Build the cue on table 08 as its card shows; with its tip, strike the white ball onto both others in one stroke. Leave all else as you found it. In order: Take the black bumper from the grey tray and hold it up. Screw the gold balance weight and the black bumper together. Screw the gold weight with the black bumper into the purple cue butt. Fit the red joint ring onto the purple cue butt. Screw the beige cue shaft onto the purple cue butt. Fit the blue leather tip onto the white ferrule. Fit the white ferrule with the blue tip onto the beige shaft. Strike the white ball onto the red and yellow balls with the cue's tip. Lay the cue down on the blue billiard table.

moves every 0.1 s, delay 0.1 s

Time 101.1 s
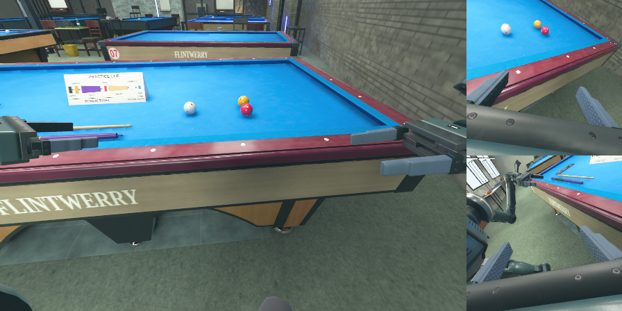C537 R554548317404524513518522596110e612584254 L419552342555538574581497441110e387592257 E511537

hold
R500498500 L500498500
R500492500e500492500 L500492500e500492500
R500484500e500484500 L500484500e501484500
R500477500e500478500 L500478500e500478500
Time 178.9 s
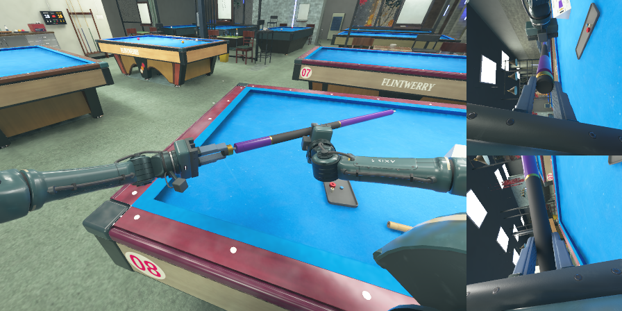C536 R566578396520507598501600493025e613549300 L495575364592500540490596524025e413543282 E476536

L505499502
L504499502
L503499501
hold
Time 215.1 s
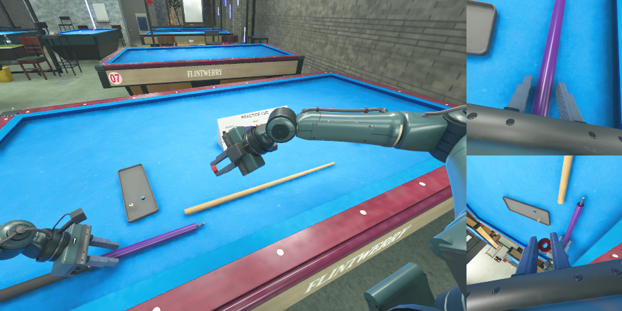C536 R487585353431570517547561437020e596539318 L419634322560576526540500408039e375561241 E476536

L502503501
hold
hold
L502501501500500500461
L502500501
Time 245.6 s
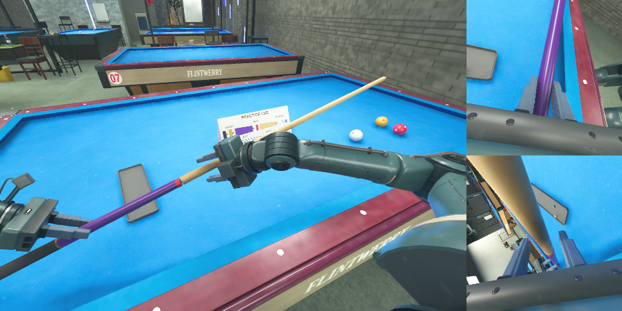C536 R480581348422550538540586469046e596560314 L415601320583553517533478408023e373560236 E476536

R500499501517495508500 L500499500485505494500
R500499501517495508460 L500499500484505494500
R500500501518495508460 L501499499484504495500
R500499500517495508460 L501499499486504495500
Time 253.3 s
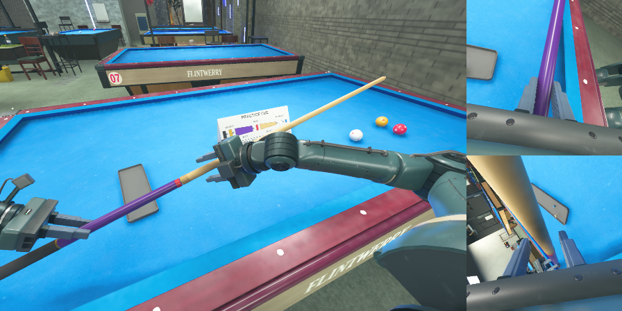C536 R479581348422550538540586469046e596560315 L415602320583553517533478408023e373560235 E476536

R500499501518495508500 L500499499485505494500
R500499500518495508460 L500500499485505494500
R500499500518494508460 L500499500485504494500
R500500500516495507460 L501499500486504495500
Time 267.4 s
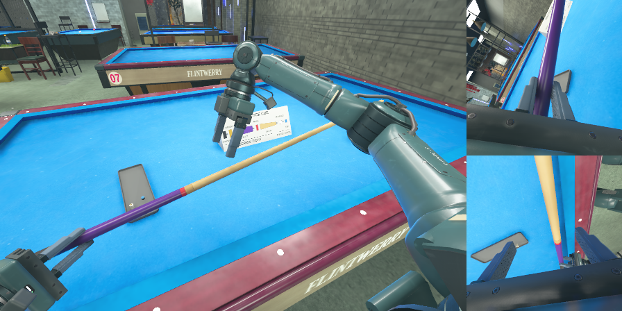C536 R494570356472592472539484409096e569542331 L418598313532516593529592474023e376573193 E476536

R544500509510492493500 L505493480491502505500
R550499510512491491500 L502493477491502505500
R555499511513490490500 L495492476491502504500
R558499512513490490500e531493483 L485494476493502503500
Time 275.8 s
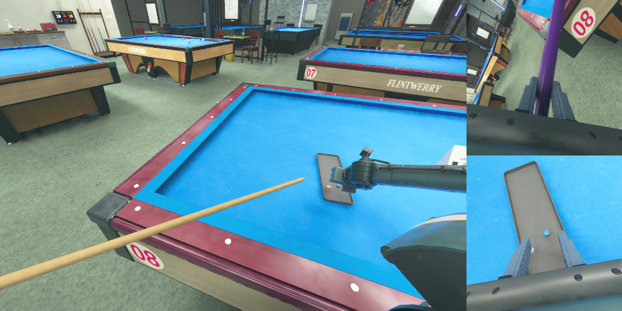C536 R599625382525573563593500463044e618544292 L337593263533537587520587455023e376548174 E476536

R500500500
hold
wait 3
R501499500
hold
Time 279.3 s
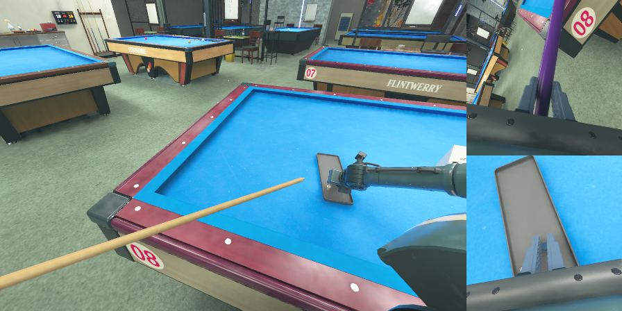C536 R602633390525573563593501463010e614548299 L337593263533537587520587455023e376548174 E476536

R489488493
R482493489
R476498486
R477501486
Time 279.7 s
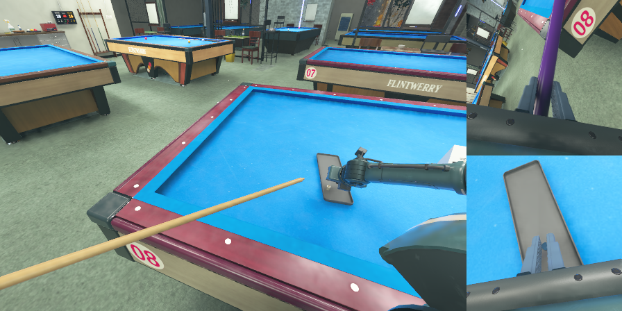C536 R598628387525573563593501463010e615546296 L337593263533537587520587455023e376548174 E476536

R483502490
R491501495
hold
hold
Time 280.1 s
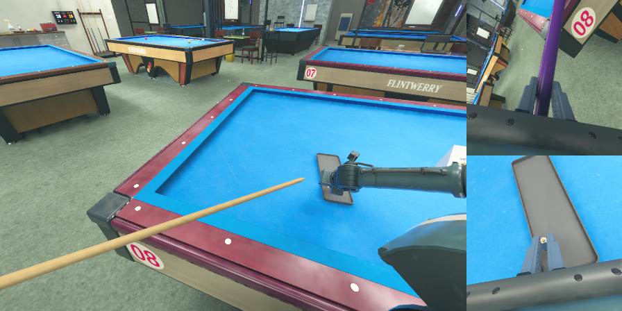C536 R590628383525573564593501463010e615547297 L337593263533537587520587455023e376548174 E476536

hold
R501501502
R502501505
R502501508
R502501510
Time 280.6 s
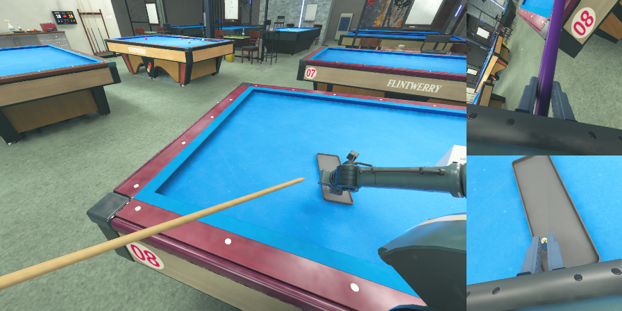C536 R590628384525573563593501463010e615547297 L337593263533537587520587455023e376548174 E476536

R502503507
R501504502
R501504500
R500504500
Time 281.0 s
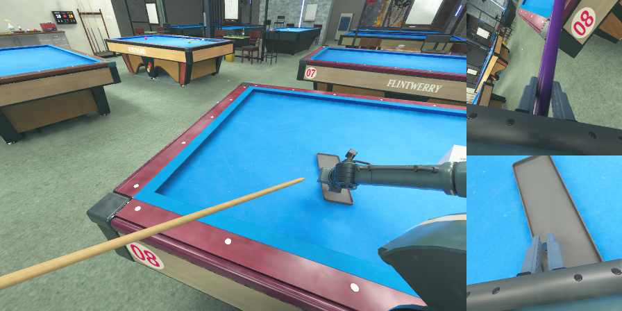C536 R591629386525573563593501463010e614548299 L337593263533537587520587455023e376548174 E476536

R500504500
R500503499
hold
hold
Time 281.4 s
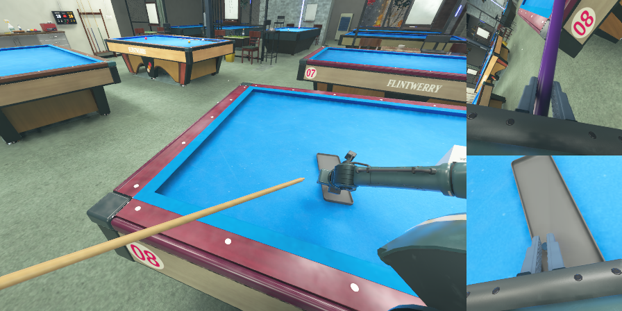C536 R591631386525573564593501463010e613549299 L337593263533537587520587455023e376548174 E476536

hold
R501504500
R501507500
R501509500499500500500e496501506
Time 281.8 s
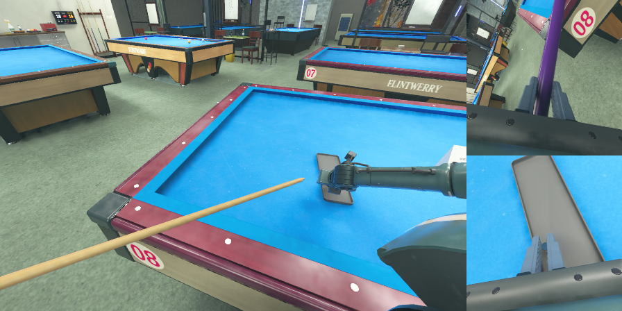C536 R591631387525573564593501463010e613549300 L337593263533537587520587455023e376548174 E476536

R501512500
L501498501
hold
hold
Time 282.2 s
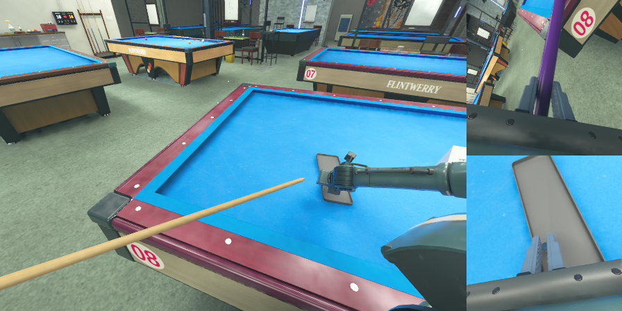C536 R591631387525572564593501463010e613548301 L337593263533537587520587455023e376548175 E476536

hold
R501514499
R501515499
hold
hold
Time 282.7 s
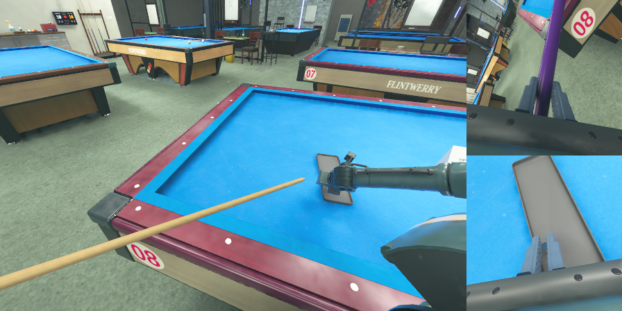C536 R591631387525572565593501463010e613549301 L337593263533537587520587455023e376548175 E476536

R501511499
R501506499
R501496499
R500485499
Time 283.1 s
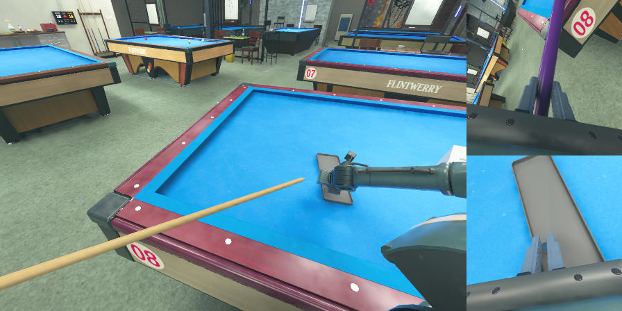C536 R591631386525573564593501463010e613548300 L337593263533537587520587455023e376548174 E476536

R499475499499500503500
R497474496497500505500
R495479493496501508500
R492483491495501511500
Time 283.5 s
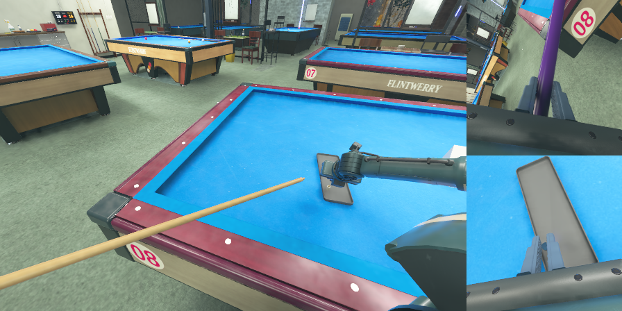C536 R590621385521576561593504463010e616545296 L337593263533537587520587455023e376548174 E476536

R492486489493500514500
R490488487492500516500
R489489486492501516500
R488490486492501516500
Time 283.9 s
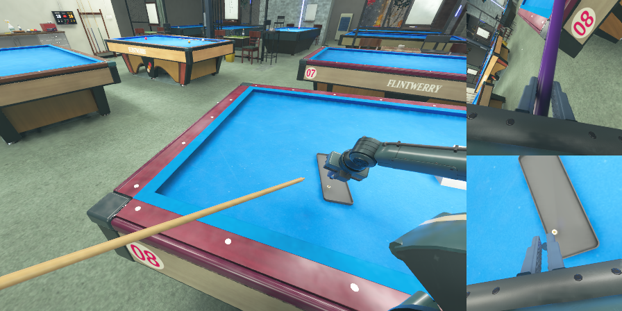C536 R586615380505585553590519461010e619542290 L337593263533537587520587455023e376548174 E476536

R488489486492501517500
R489489486492501518500
R489489486491501517500
R488488486491500517500
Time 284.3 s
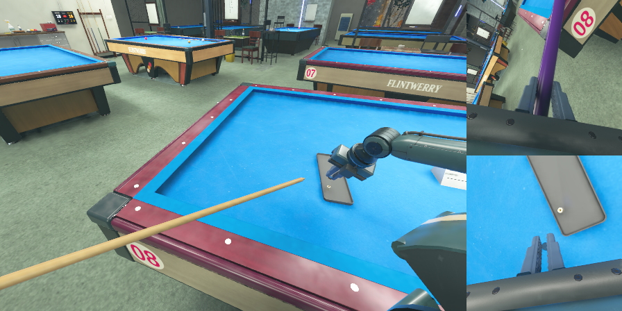C536 R581611374485589543582535456010e621540285 L337593263533537587520587455023e376548174 E476536

R488488485492500517500
R489487485492501517500
R488487486492501517500
R488487486491501517500e503502493
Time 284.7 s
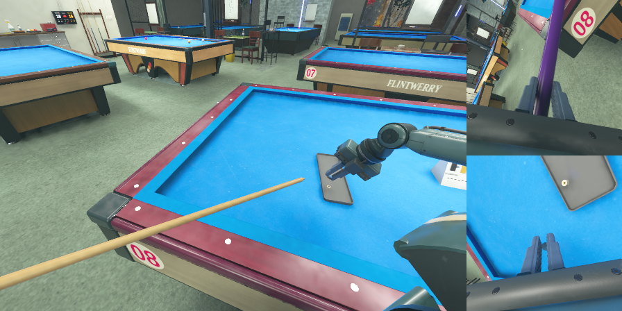C536 R576605368463587532572549450010e622539282 L337593263533537587520587455023e376548174 E476536

R489487485491501517500e503502493
R489486485492500517500e503502494
R488486486492500517500
R489486486492501517500
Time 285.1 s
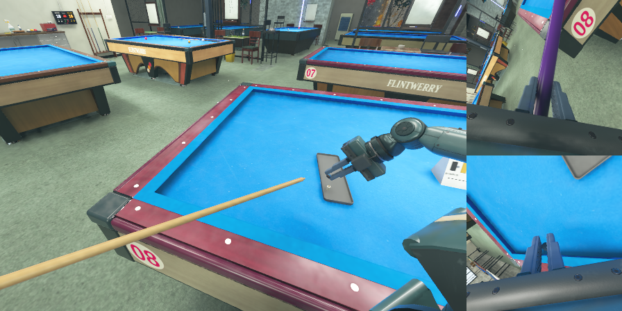C536 R571599362443579523558558443010e623539278 L337593263533537587520587455023e376548174 E476536

R489486486491501517500
R489485486492501517500
R489485487492501517500
R489486487492500516500
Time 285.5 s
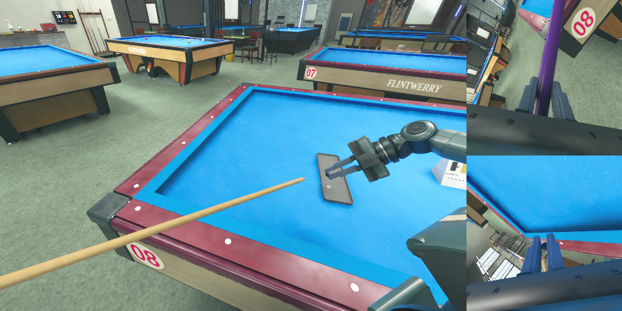C536 R566593356425565515541563434010e624540276 L337593263533537587520587455023e376548174 E476536

R486489488494500512500
R484494489497500507500
R485497491499500504500
R489499494
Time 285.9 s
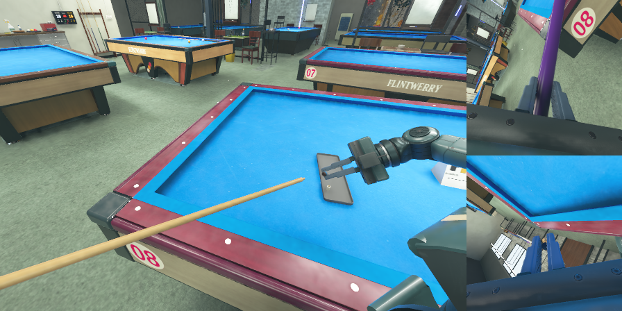C536 R560589351416553511532564430010e625540274 L337593263533537587520587455023e376548174 E476536

hold
R499500499
hold
hold
R508501504500500499500
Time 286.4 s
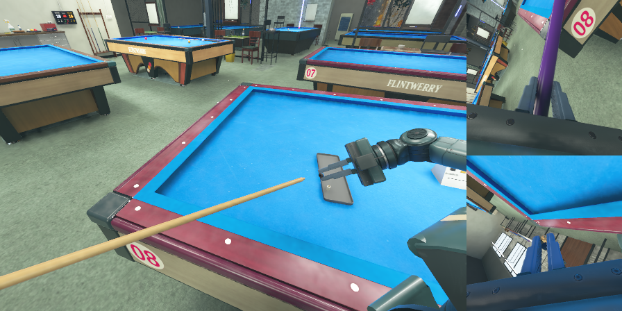C536 R558589350416553511531564430010e625540273 L337593263533537587520587455023e376548174 E476536

R515503508501500497500
R517508511503500493500
R515512512506499488500
R513515513508499484500
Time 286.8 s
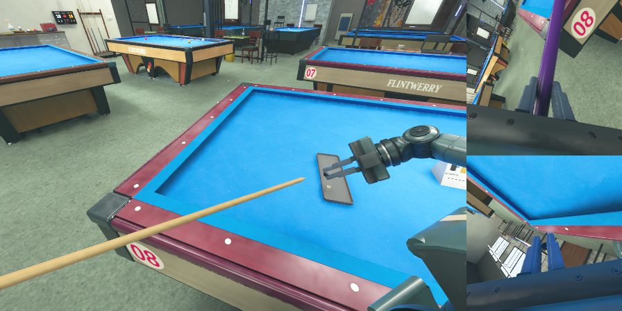C536 R563591353420558512536564432010e624540275 L337593263533537587520587455023e376548174 E476536

R512516513508500482500
R512517513509500482500
R512516513509499482500
R512516513509499483500
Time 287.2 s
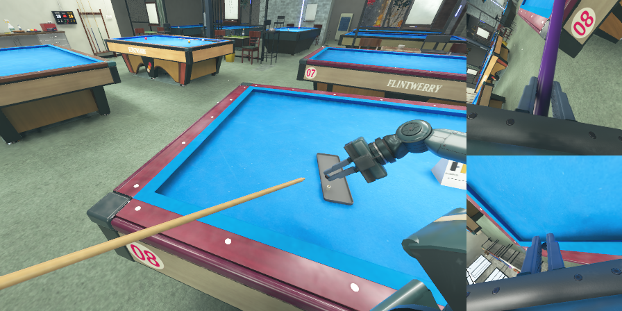C536 R569598359437575520553560440010e624539277 L337593263533537587520587455023e376548174 E476536

R512515513509499483500
R513515513508500482500
R513515514508500482500
R513515514509499482500
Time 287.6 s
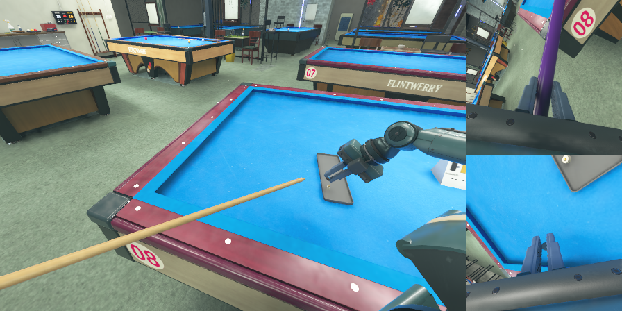C536 R574604365457586529568551448010e623539279 L337593263533537587520587455023e376548174 E476536

R513514513509499482500
R513514513509499483500
R513514514509499483500
R513514514509499482500
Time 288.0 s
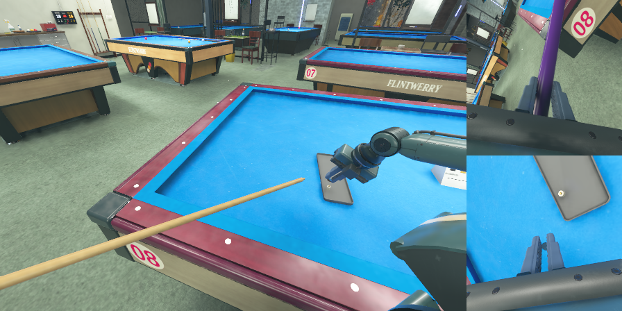C536 R579610370479589540580539455010e622539282 L337593263533537587520587455023e376548174 E476536

R513513513509500482500
R513512513509500482500
R513512514508499482500
R513512514508499482500
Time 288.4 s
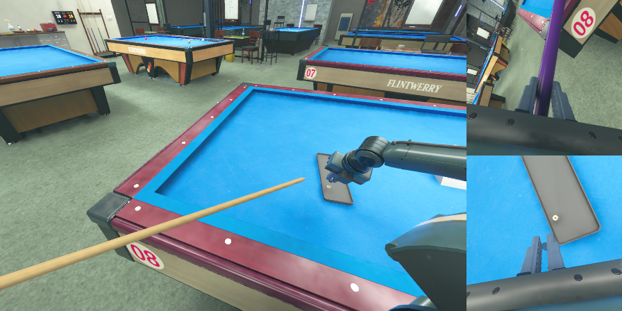C536 R584616376502586551589522460010e620541287 L337593263533537587520587455023e376548174 E476536

R513512513509499483500
R512513512508499484500
R510514510507500487500
R506516506504500492500
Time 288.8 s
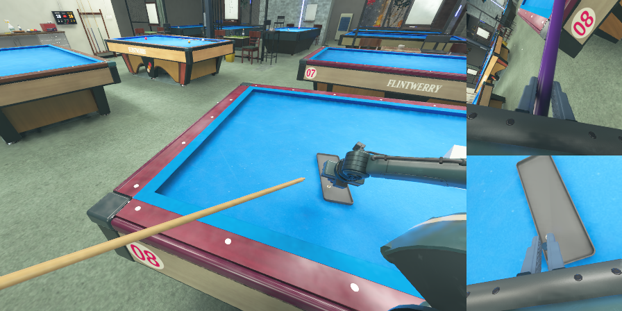C536 R589621381521577561593505463010e618544292 L337593263533537587520587455023e376548174 E476536

R503516503502500496500
R501514501501500498500
R501510500
R500505500
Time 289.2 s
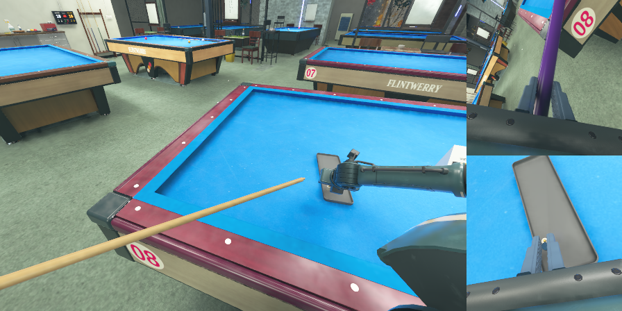C536 R590627383525573563593500463010e615547296 L337593263533537587520587455023e376548174 E476536

hold
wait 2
R501500503
R502501506
R502501508
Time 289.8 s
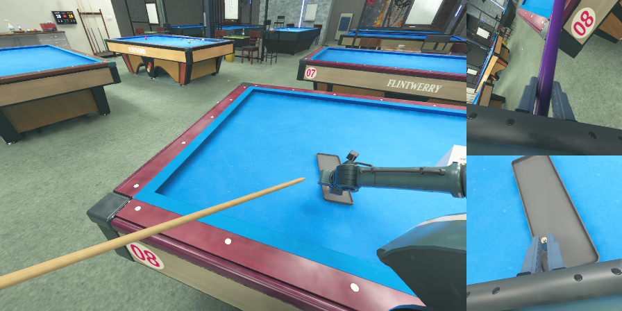C536 R590628383525573563593500463010e615547297 L337593263533537587520587455023e376548174 E476536

R502502508
R501503505e497499505
R501504502
R501504501
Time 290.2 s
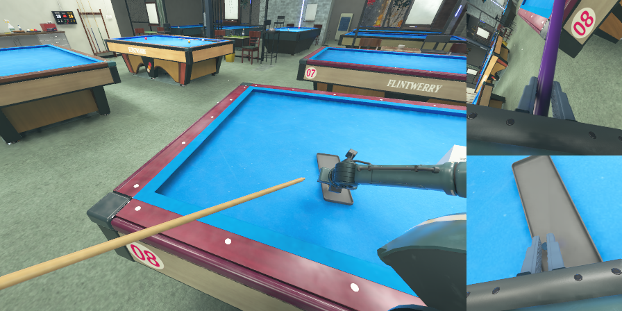C536 R591629386525573563593500463010e613548299 L337593263533537587520587455023e376548174 E476536

R501505500
R500504500
R500503499
hold
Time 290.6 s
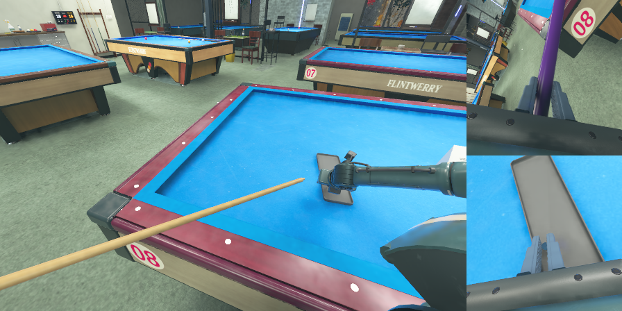C536 R591631386525573563593500463010e613548299 L337593263533537587520587455023e376548174 E476536

hold
hold
R500501500499500500510
R500500500499500500509
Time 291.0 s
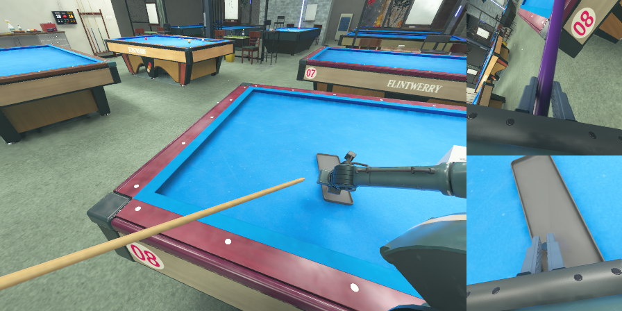C536 R591631386525573563593500463010e613548300 L337593263533537587520587455023e376548174 E476536

R500499500
R500497499
hold
hold
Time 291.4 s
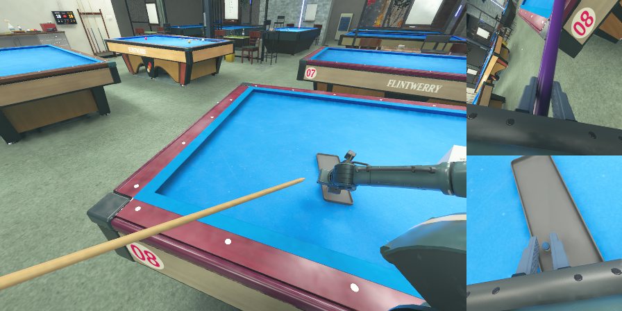C536 R591630386525574563593500463019e613548299 L337593263533537587520587455023e376548174 E476536

hold
R501500500501500500481
hold
hold
hold
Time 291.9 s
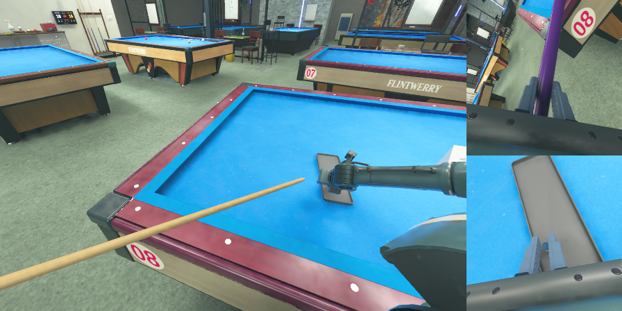C536 R591630386525573563593500463011e613548299 L337593263533537587520587455023e376548174 E476536

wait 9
R500503501
R501505501
R501508501
R501511501
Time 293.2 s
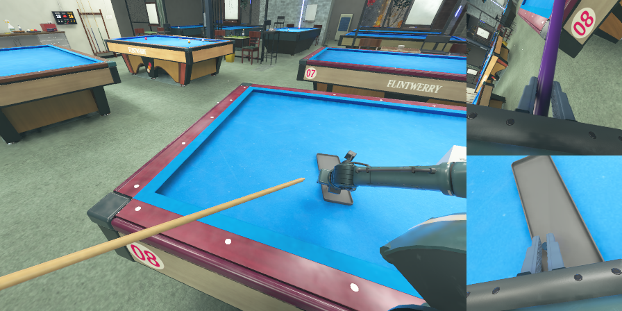C536 R591630386525573564593500463010e613548300 L337593263533537587520587455023e376548174 E476536

R501513501
R501515501
hold
hold
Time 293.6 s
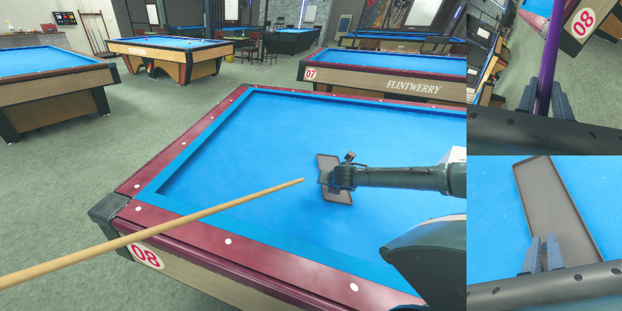C536 R591630388526572565593501462010e613549301 L337593263533537587520587455023e376548175 E476536

R501515500497499501500
hold
R501515499
R500515498
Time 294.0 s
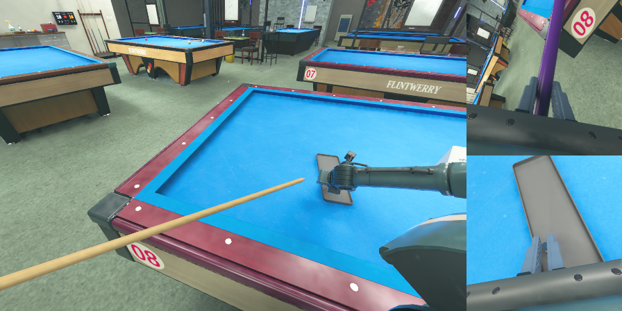C536 R591630388525572565593501463010e613549301 L337593263533537587520587455023e376548175 E476536

R500515497
hold
hold
R500513498
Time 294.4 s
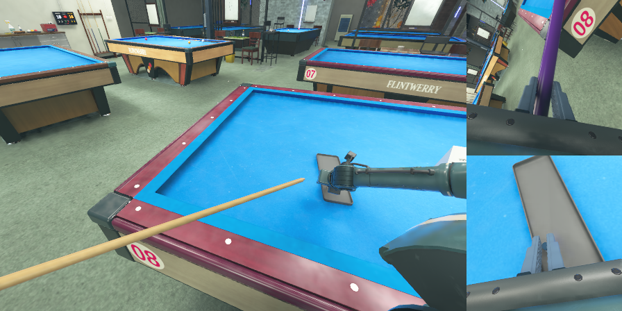C536 R591630387525572565593501463010e613549300 L337593263533537587520587455023e376548175 E476536

R500509498
R500504500
R501496501
R501486501
